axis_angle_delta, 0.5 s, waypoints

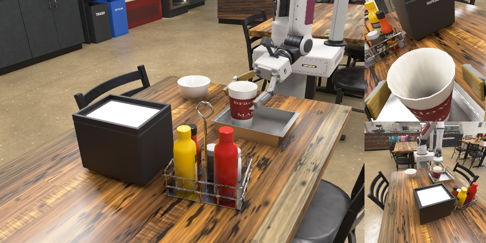R 576 29 99, 84 -34 -42, -37 -93 0, 116. Camera 1496 419 519, -74 -49 -45, -53 84 -5

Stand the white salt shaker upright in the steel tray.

position: 3.7 3.8 8.9; rotation: 0.38 0.75 -0.54 6.9; gripper: 6.7
